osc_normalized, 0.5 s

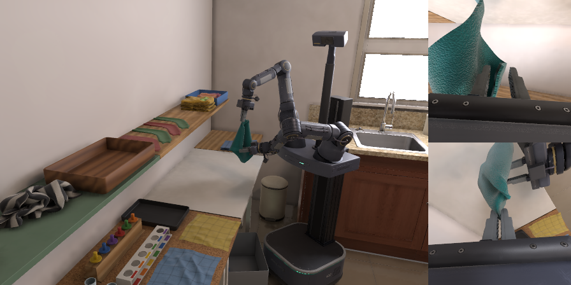R 380 -288 1151, 21 3 -98, -14 99 0, 4. L 385 -267 953, 42 -86 -30, 90 44 0, 30. Base. Camera 1532 1277 1670, -49 -81 -33, -86 51 1

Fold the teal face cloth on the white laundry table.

[0.000, 0.000, 0.000, 0.000, 0.000, 0.000, 1.00, -0.002, -0.003, 0.001, 0.000, 0.000, 0.000, 1.00, 0.000, 0.000, 0.000]
